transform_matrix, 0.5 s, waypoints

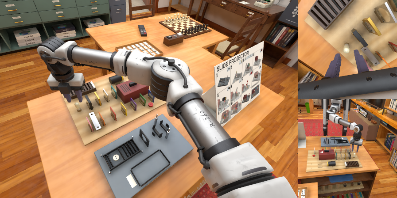R 861 188 90, 0 0 -100, -37 -93 0, 34. Base. Camera 374 137 578, 56 -36 -75, -45 -89 9
matrix: 0.929 -0.369 -0.001 0.861 -0.369 -0.929 -0.003 0.188 0.000 0.003 -1.000 0.090; gripper: 0.034
base: 0.000 0.000 0.000

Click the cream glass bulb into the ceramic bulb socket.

matrix: 0.929 -0.371 -0.003 0.864 -0.371 -0.929 0.001 0.191 -0.003 0.001 -1.000 0.047; gripper: 0.035
